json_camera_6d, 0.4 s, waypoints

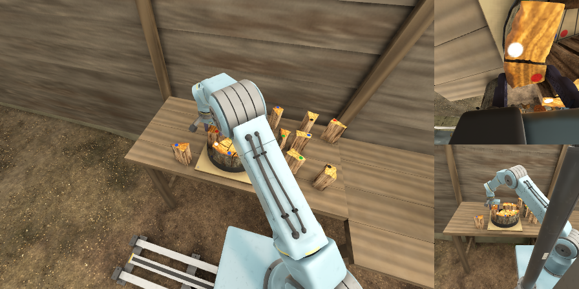R -42 -70 822, 1 62 79, 93 29 -23, 59. Base. Camera 733, 0 -62 -79
{"arm": {"position": [-0.042, -0.070, 0.822], "rotation": [0.369, -0.733, 0.571, 0.929, 0.286, -0.234], "gripper": 0.059}, "base": [0.000, 0.000, 0.000]}

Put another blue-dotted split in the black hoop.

{"arm": {"position": [-0.043, -0.072, 0.820], "rotation": [0.370, -0.733, 0.571, 0.929, 0.288, -0.233], "gripper": 0.068}, "base": [0.000, 0.000, 0.000]}
